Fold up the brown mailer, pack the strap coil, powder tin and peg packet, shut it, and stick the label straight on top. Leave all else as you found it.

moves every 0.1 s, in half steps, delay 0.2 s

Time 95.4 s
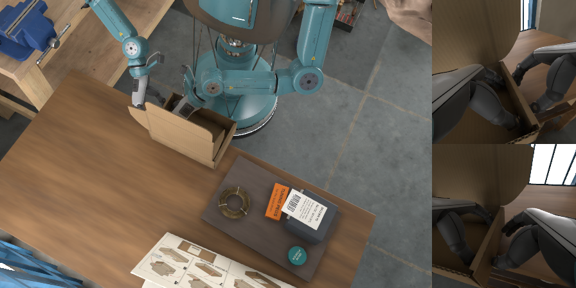C567 R464802406557575467446504416057t510512624i519584625m504584625e411736497 L472803402454586523541498591085t516503624i521404626m504402626e578760418

hold
Lt509500500i504499500
hold
Lt510500500
Lt510500500i504500500
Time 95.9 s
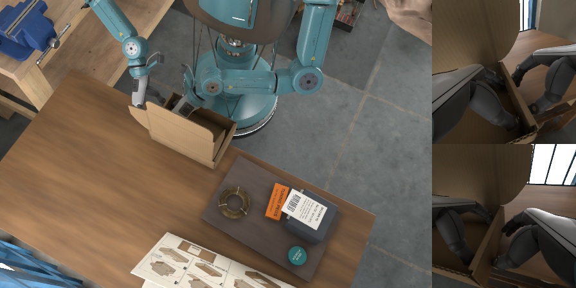C567 R464802406557575467446504416057t509512624i519585625m504584625e411737497 L472802402454586523541497591087t515504624i520402626m504402626e578760418

hold
hold
L487492509
L485490509i505501500
Lt510499501
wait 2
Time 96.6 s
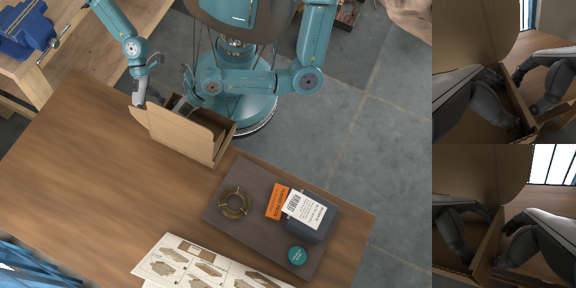C567 R464802406557575467446504416057t509512624i519584625m504584625e411736497 L471802402454586523541497591088t515505624i521401625m504402626e577760418

hold
Li505502501
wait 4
Lt511500500
Li506501501
hold
hold
hold
L487498509t503497501i502500500m500501500
R516500499 L489504509t501493501i500503500m500502500
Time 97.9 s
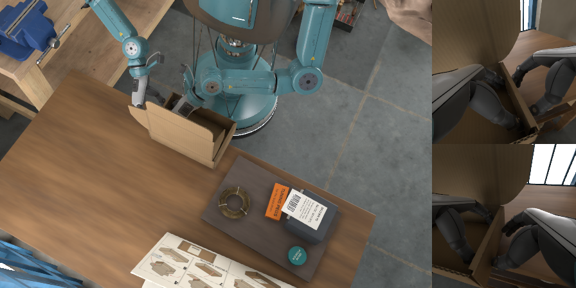C567 R464802406557575467446504416057t509512624i519584625m504584625e411736497 L471802402454586523541497591088t515505625i521402626m504402626e577760418

R514498499 L494510508t501493501
R512496499 L498514504t502493501
R508496498 L500516502t503496501
R502496500 L502514502t503500500i502501500
R502494500 L510506497t503502500
